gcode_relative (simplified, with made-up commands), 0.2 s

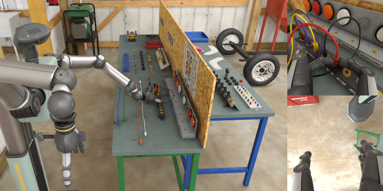R 339 -592 435, 0 0 -100, 0 100 0, 126, tips 0 -75 145, 23 74 147, 0 74 147, -23 74 147. L 763 463 54, 75 49 -45, 57 -82 4, 7, tips 0 15 129, 23 -84 143, 0 -10 131, -23 -77 146. Base. Camera 537 -1236 1057, 5 87 -49, 100 -6 0

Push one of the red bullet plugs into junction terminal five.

T2 G91 G1 X-0.1 Y0.0 Z-1.5 A0.0 B0.0 C0.0 S0.0
T2 M100 (thumb) 0.0 -7.0 -6.0
T2 M100 (middle) 0.0 6.0 -6.0
T2 M100 (ring) 0.0 -0.1 -1.1
